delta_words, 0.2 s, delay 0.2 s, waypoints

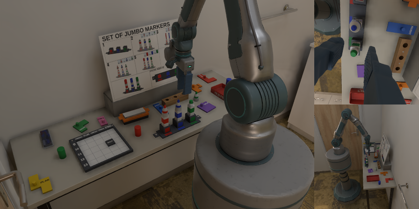R 93 605 1004, 0 100 -1, -37 0 93, 40. Base. Camera 784, -1 57 82, 100 2 0

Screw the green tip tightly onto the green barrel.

R right 28 down 25 away 50 ccw 46 B500499500
